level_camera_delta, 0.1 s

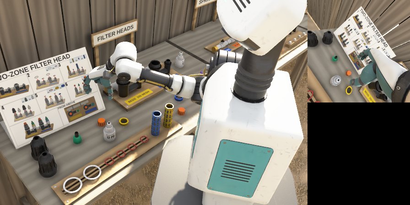R -163 765 940, 0 100 0, -93 0 37, 79, tips 15 0 124, 24 94 125, 6 94 125, -10 40 66, -22 39 59. Base. Camera 987, 4 65 76, 100 -6 0

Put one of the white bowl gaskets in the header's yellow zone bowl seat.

R500500501500500500501t500500500i500501500m500500500l500500500 B515544516
